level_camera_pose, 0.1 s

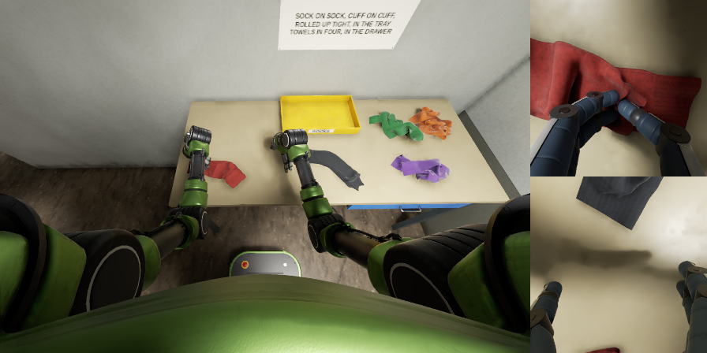R 73 796 506, 0 100 0, 51 0 -86, 126, tips 0 -75 145, 12 74 147, -12 74 147. L -306 831 482, 9 100 0, -99 9 6, 0, tips 0 8 146, 12 -8 147, -12 -8 147. Base. Head 0 63. Camera 1674, 0 89 45, 100 0 0
R518699377500600500551500414126t500500500i500500500m500500500 L424708371509600500401509506000t500500500i500500500m500500500 B500500500 E500500

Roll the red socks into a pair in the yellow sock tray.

L423708371510600500401510506000t500495500i500506500m500505500
